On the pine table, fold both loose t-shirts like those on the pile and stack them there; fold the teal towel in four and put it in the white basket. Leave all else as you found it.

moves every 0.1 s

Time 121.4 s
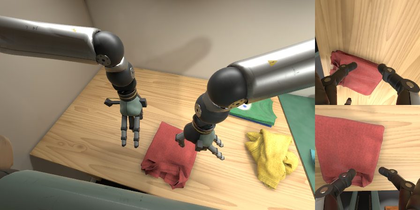C552 R530620297499600499597501477045t500468645i523602629m500530647r477602629e596513293 L481617319512599489518509598041t500530645i523397629m500471647r477397629e401528319 E510552

R500501509499483502500 L494496516502500500500e497496497
R500501510499483502500 L494496516
R499501509499483502500t500499500 L494496517
R499502509500483503500 L494496517501500500500e498492497
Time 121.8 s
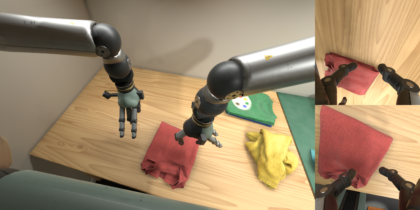C552 R530621302496600497600504507046t500467645i523602629m500531647r477602629e597514293 L478615328513599491518507598041t500530645i523397629m500471647r477397629e399527318 E510552

R498503510500483503500 L494496517e499487496
R498502510499484502500 L494496516502500500500e500492497
R498502509499484502500m500501500 L493496516e500498499
R498503510499484502500 L493496517e498498499
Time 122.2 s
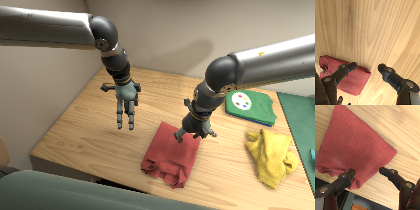C552 R529622306494600494594508532047t500467645i523602629m500531647r477602629e597515294 L475614336513599493518505598041t500530645i523397629m500471647r477397629e399523316 E510552

R498503510500485502500 L494496516501500500500
R497503509500485502500 L494497515
R497503509499485502500t500499500 L494497515501500500500
R497503509499486502500 L494497515
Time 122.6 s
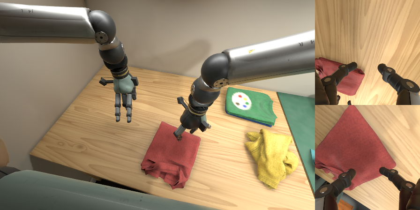C552 R528624310493599492586511550047t500467645i523602629m500532647r477602629e595516295 L472613343513599493518504598041t500530645i523397629m500471647r477397629e398523316 E510552

R498502509500487502500 L494496515502500500500
R498502508500487502500e492498503 L494496514
R497503508499487502500 L494497513
R497503508499487501500 L494497513501500500500
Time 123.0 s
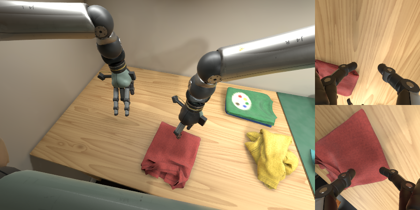C552 R526626315492599488572514568048t500466645i523602629m500532647r477602629e592516297 L469612350513599495518502598041t500530645i523397629m500471647r477397629e398523316 E510552

R498502508500487501500m500501500 L495497513
R498502507500488502500 L495497513501500500500
R498502507500489502500 L496497512
R499502507499488502500 L496497512501500500500
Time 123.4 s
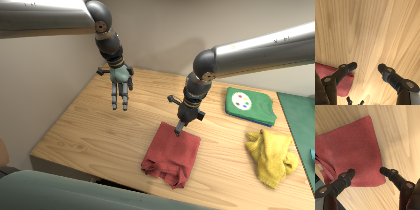C552 R525627319492599487558516580049t500466645i523602629m500532647r477602629e589516298 L467611356513599496518502598041t500530645i523397629m500471647r477397629e399522316 E510552

R499502507499488501500 L496497512
R498502507500488501500 L495497512501500500500
R498501506500489502500 L496497510
R500500503 L498497506501500500500
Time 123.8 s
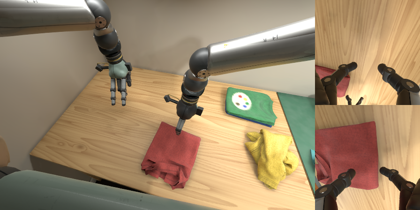C552 R524628322492598484543518589049t500466645i523602629m500533647r477602629e586516299 L465610362514599497518501598041t500530645i523397629m500471647r477397629e400522317 E510552

L500498501
R501499499500500500500
hold
hold
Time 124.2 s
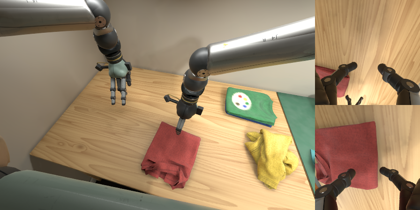C552 R524628322492598484543518589049t500466645i523602629m500533647r477602629e585516299 L465610362514599497518500598041t500530645i523397629m500471647r477397629e400522317 E510552

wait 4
R501500499t500497501i500499501m500502501r500499501
Rt500487503i500492506m500512502r500492506
Rt500476503i500482512m500524502r500482512
Rt500467501i500476515m500535500r500476515
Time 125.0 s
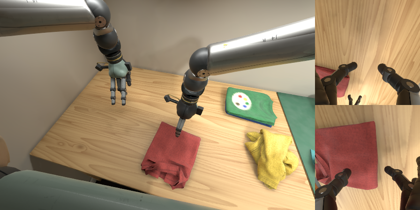C552 R525628322492598484543518589079t500452648i523591637m500548649r477591638e585516299 L465610362514599497518500598041t500530645i523397629m500471647r477397629e400522317 E510552

Rt500470498i500479512r500479512
Rt500479497m500517498
Rt500486496m500509498r500493503
hold
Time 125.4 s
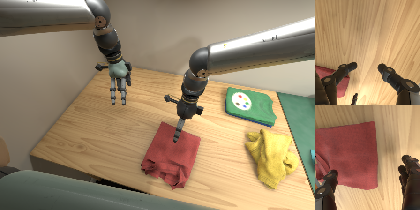C552 R525628322492598484543518589126t500427646i523575646m500572648r477574647e585516299 L465610362514599497518500598041t500530645i523397629m500471647r477397629e400522317 E510552

Rt500496498m500503499
Rt500501499i500496500m500498499r500497500
R501502498501500500500t500506502i500496501m500497501r500497501
R500504498t500501500i500499500m500500499r500499500
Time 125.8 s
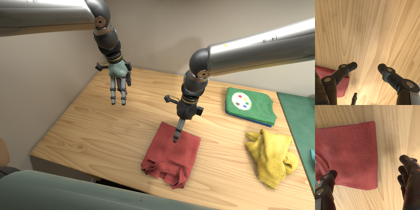C552 R525628322492598484543517589126t500427645i523571647m500571647r477572647e586517299 L465610362514599497518500598041t500530645i523397629m500471647r477397629e400522317 E510552

R500504498t500503500i500498500m500498500r500498500
R500504499t500503499i500496499m500497499r500497499
R501504499m500496499r500496499
R501504498t500503500i500496500m500496500r500496500
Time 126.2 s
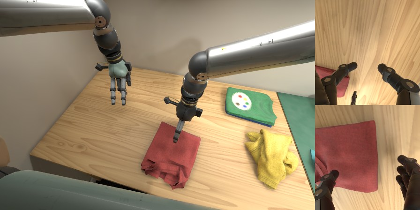C552 R524631322492599485543517589119t500431645i523567646m500568647r477567647e585518300 L465610362514599497518500598041t500530645i523397629m500471647r477397629e400522317 E510552

R501504498t500503500i500495500m500495500r500495500
R500504498t500506500i500495500m500495500r500495500
R500504499t500503500i500495500m500495500
R501504499t500505500i500495500m500495500r500496500
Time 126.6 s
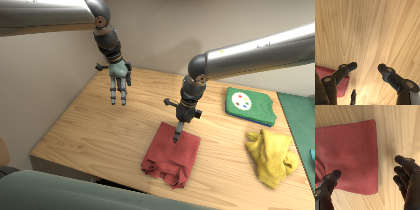C552 R524633321492599485543517589108t500436645i523561647m500562647r477562647e585519301 L465610362514599497518500598041t500530645i523397629m500471647r477397629e400522317 E510552

R501503498t500507500i500495500m500495500r500496500
R500503498t500509500i500495500m500495500r500495500
R500504498t500508499i500495500m500495500r500495500
R501504498t500507499i500495500m500495500r500495500
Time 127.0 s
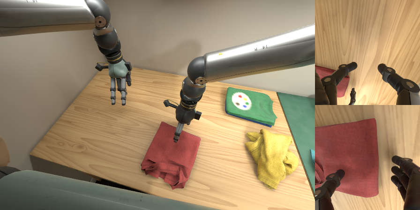C552 R524634321492599485543517589094t500444645i523556647m500556647r477557647e585521301 L465610362514599497518500598041t500530645i523397629m500471647r477397629e400522317 E510552

R501504498t500506499i500495500m500495500r500495500
R500504498t500506500i500495500m500495500r500495500
R500504499t500505500i500495500m500495500r500495500
R500504499t500507500i500495500m500495500r500495500
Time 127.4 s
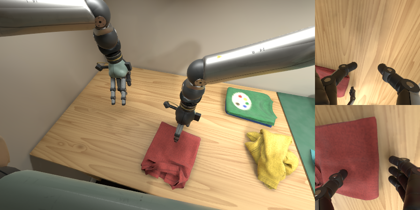C552 R524636321492599485543517589084t500450645i523551647m500551647r477552647e585522302 L465610362514599497518500598041t500530645i523397629m500471647r477397629e400522317 E510552

R500504498i500495500m500495500r500495500
R500504498t500507500i500495500m500495500r500493500
R500504498i500495500m500495500r500495500
R501503499t500506500i500495500m500495500r500495500
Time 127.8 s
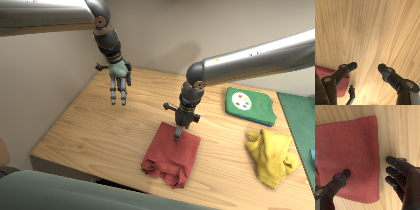C552 R524639321492599485543517589071t500456645i523544646m500545647r477545647e584523302 L465610362514599497518500598041t500530645i523397629m500471647r477397629e400522317 E510552

R501503499t500505500i500495500m500495500r500495500
R500503498i500495500m500495500r500495500
Ri500495500m500495500r500495500
Rt500504500i500498500m500498500r500498500
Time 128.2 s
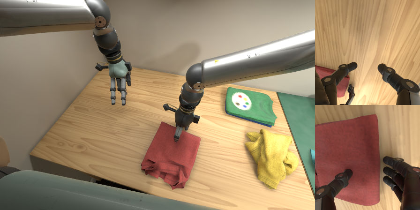C552 R524640320492599485543517589062t500460645i523539646m500540647r477540647e584524303 L465610362514599497518500598041t500530645i523397629m500471647r477397629e400522317 E510552

Rt500512499i500495500m500494500r500495500
Rt500502500i500497500m500497500r500497500
Rt500502500i500499500m500499500r500499500
Rt500498500i500498500m500498500r500497500
Ri500498500
hold
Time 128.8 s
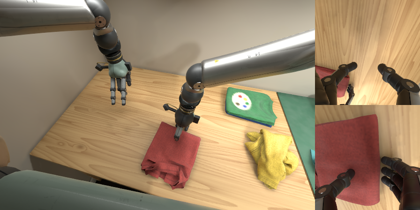C552 R524640320492599485543517589053t500465645i523535647m500535647r477535647e584524303 L465610362514599497518500598041t500530645i523397629m500471647r477397629e400522317 E510552

hold
Rm500499500
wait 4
R501500499
R501502499
R500503499500500499500
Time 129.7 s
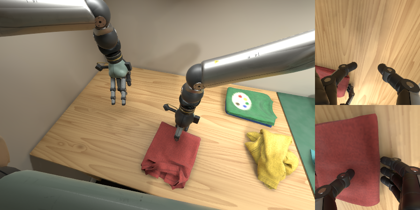C552 R524640320492599485543517589052t500464645i523535647m500534647r477534647e584524303 L465610362514599497518500598041t500530645i523397629m500471647r477397629e400522317 E510552

R500503498
R500502498500500500500
R501502499
R501503499
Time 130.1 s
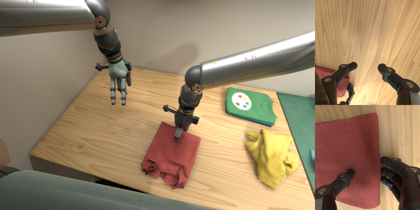C552 R524642320493599484543517589052t500464645i523535647m500534647r477534647e583525303 L465610362514599497518500598041t500530645i523397629m500471647r477397629e400522317 E510552

R501503498
R500502498
R500503498
hold
